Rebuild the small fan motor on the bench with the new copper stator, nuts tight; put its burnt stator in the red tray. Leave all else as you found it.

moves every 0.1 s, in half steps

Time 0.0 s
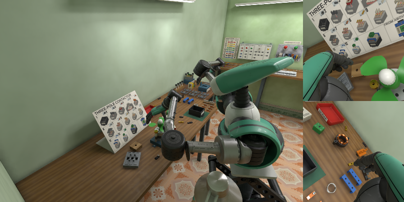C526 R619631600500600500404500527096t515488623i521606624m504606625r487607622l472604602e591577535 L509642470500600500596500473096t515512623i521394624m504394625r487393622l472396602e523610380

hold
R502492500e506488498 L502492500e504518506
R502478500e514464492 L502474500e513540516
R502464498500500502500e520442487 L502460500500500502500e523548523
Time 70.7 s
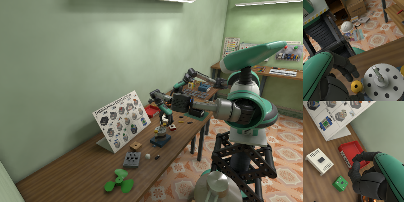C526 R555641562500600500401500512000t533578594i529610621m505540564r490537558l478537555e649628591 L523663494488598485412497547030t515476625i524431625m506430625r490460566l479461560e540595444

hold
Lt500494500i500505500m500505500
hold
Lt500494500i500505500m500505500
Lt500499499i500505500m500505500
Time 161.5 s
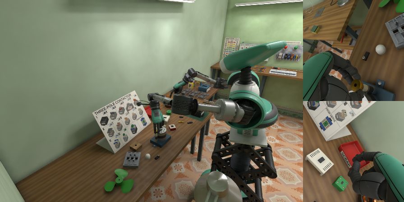C526 R555641562500600500401500512000t533578594i529610621m505540564r490537558l478537555e650628591 L507662474504600504479497598017t517470624i524438626m506438625r490458556l478458551e538589427

L500492500500480500500
L500488500500490500500t501482494i498511496m500506498r500499500e502486508
L502492500e502490504
L500494500500498500500t500488496i498508497m500503499
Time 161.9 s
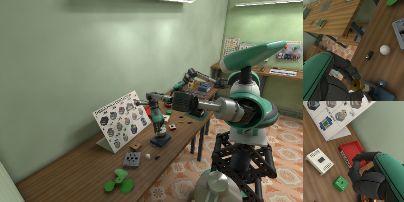C526 R555641562500600500401500512000t533578594i529610621m505540564r490537558l478537555e650628591 L507660474503600504472497596017t516469624i524438626m506438625r490457556l478458551e539586429

L500498500
Lm500504498
L500496500500504500500t501488497
L500474498500516500500t501490498i499507499m500503499
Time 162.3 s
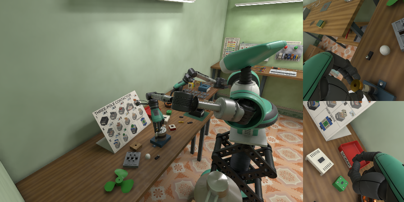C526 R555641562500600500401500512000t533578594i529610621m505540564r490537558l478537555e650628591 L507660474504600504474497596017t516470624i523438625m506438625r490457556l478458551e539586429

L496456494500532502500t500491498i499507498
L492466488500562504500t500491498i499506498m500502499
L487488484498590504500e508472456
L485500482498602506500m500503499e510472448
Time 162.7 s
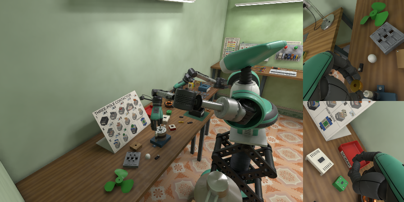C526 R555641562500600500401500512000t533578594i529610621m505540564r490537558l478537555e650628591 L505654471503600502523497597018t515470625i523438625m507437625r490457556l478458551e540581423

L485500482498604506500t502490497i499506498e514474435
L485502482498604504500e517482421
L485502482498606502500e517514403
L487504484498606502500e520538391
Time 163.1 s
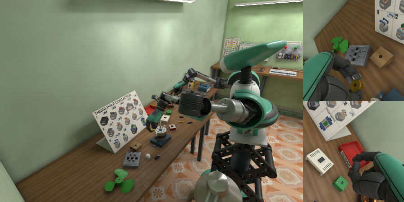C526 R555641562500600500401500512000t533578594i529610621m505540564r490537558l478537555e650628591 L501655468502600500584499555018t516470624i524437625m507437625r490457556l478458551e543578407

L485506482498604502500e528550389
L483514483498604502500
L483524483498606502500
L485534482498606500500
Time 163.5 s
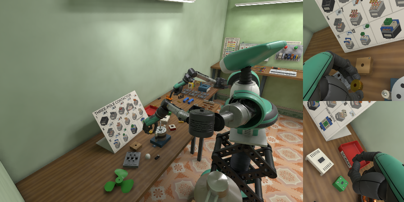C526 R555641562500600500401500512000t533578594i529610621m505540564r490537558l478537555e650628591 L498658465500600497598499482018t516470624i524437625m507437625r490457556l478458551e550588386

L485540482498602498500
L485540482498592498500
L485538484498582500500
L486540488500570500500
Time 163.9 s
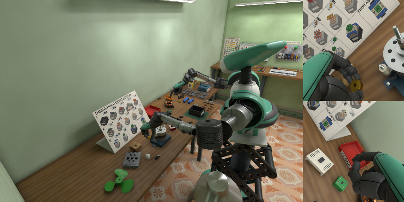C526 R555641562500600500401500512000t533578594i529610621m505540564r490537558l478537555e650628591 L496667462499600495568497427018t516470624i524437625m507437625r490457556l478458551e556594377

L488548492500552500500
L492550494500534500500
L498534496500518500500
hold
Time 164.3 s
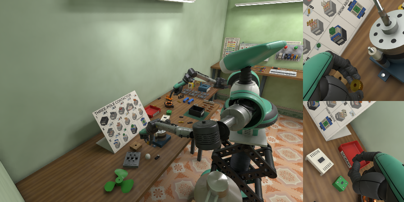C526 R555641562500600500401500512000t533578594i529610621m505540564r490537558l478537555e650628591 L495675461498600495550497414018t516470624i524437625m507437625r490457556l478458551e554596379

hold
L500516498
L500536498
L500550498
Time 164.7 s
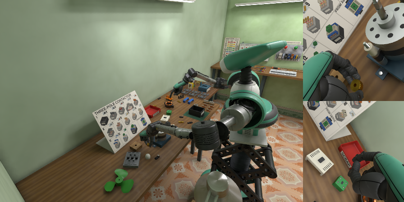C526 R555641562500600500401500512000t533578594i529610621m505540564r490537558l478537555e650628591 L495680460498600495550497414018t516470624i524437625m507437625r490457556l478458551e553597379

L500548500
L500540500
L500528500
L500514500
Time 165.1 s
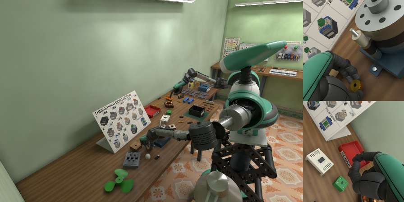C526 R555641562500600500401500512000t533578594i529610621m505540564r490537558l478537555e650628591 L495687460498600495550497414018t516470624i524437625m507437625r490457556l478458551e552600382

L500504500
hold
hold
Lt500495499i500503499m500502499
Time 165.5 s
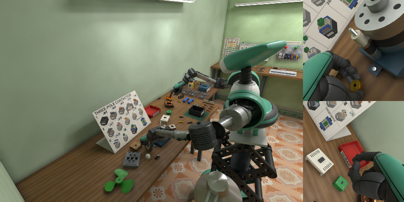C526 R555641562500600500401500512000t533578594i529610621m505540564r490537558l478537555e650628591 L495688460498600495551497414018t516470624i523438625m507437625r490457556l478458551e551600382

L500500500t500499500i500500501m500500501e500508500
Lt500501500i500499500m500499500e502508498
Lt500501500i500498500m500498500
Lt500502499i500498499m500497499
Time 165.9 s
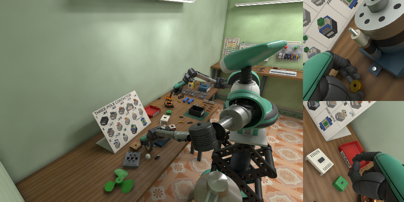C526 R555641561500600500401500512000t533578594i529610621m505540564r490537558l478537555e650628591 L495688460498600495551497414022t515472624i524436626m507436625r490457556l478458551e552601382

Lt500503500i500497500m500497500
L500498500
Lt500501500i500498500m500498500r500502503l500501504
Lr500501503l500501503
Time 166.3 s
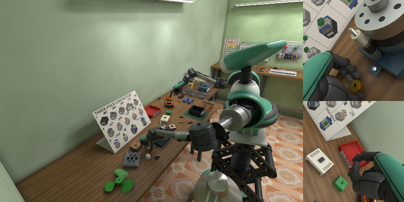C526 R555641562500600500401500512000t533578594i529610621m505540564r490537558l478537555e650628591 L495688460498600495551497414027t515474624i524433625m507433625r490458558l478459553e552601381

Li500499500r500502507l501502505
L500484500r500500504l500500503
L500458500r500500504l500500503
L502430502500498500500r500500502l500500502
